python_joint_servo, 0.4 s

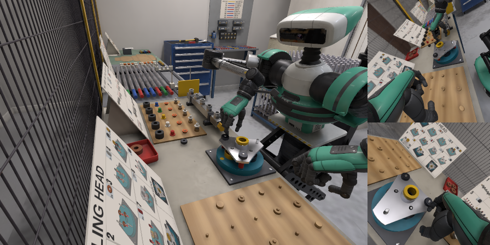R joints 109 29 -91 128 61 -85 86, 408 32 82, 0 0 -100, 97 26 0, 25, tips 15 18 125, 15 72 125, 7 44 74, -10 40 66, -21 39 59. L joints 45 105 -28 105 134 -72 -56, 416 390 144, -1 0 -100, -49 87 1, 24, tips 17 -20 107, 17 -74 108, 7 -43 74, -10 -40 66, -21 -39 59. Torso joints 192. Base. Camera 807 591 480, -29 -83 -48, -95 32 1
right.servo_j([1.903, 0.510, -1.586, 2.233, 1.056, -1.478, 1.504])
right.gripper.move(0.025)
right.move_thumb(0.015, 0.018, 0.125)
right.move_index(0.015, 0.072, 0.125)
right.move_middle(0.007, 0.044, 0.074)
right.move_ring(-0.010, 0.040, 0.066)
right.move_little(-0.021, 0.039, 0.059)
left.servo_j([0.781, 1.830, -0.483, 1.840, 2.335, -1.252, -0.979])
left.gripper.move(0.024)
left.move_thumb(0.017, -0.020, 0.107)
left.move_index(0.017, -0.074, 0.108)
left.move_middle(0.007, -0.043, 0.074)
left.move_ring(-0.010, -0.040, 0.066)
left.move_little(-0.021, -0.039, 0.059)
torso.move(0.192)
base.move(0.000, 0.000, 0.000)

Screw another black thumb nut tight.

right.servo_j([1.904, 0.463, -1.584, 2.213, 1.059, -1.490, 1.523])
right.gripper.move(0.029)
right.move_index(0.015, 0.080, 0.125)
right.move_middle(0.006, 0.044, 0.074)
right.move_little(-0.021, 0.039, 0.060)
left.servo_j([0.780, 1.827, -0.482, 1.834, 2.334, -1.255, -0.981])
left.gripper.move(0.023)
left.move_thumb(0.016, -0.020, 0.107)
left.move_ring(-0.010, -0.040, 0.065)
